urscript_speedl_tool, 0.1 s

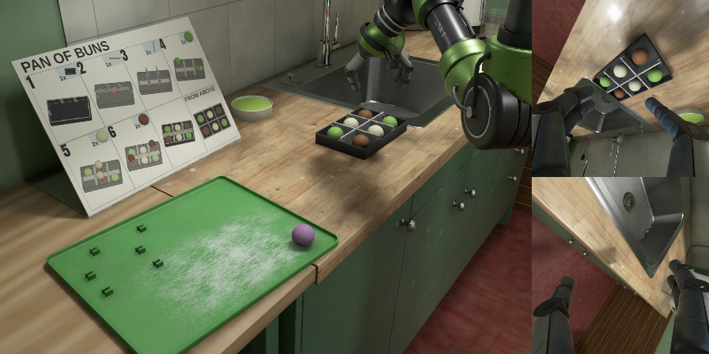R 606 412 1252, -17 77 62, -20 -64 74, 126, tips 0 -75 146, 12 74 147, -12 74 147. L 233 380 1049, 11 91 41, -99 13 -3, 70, tips 0 44 145, 12 -43 146, -12 -43 146. Base. Camera 540, 0 50 87, 100 1 0

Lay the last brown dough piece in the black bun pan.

halt
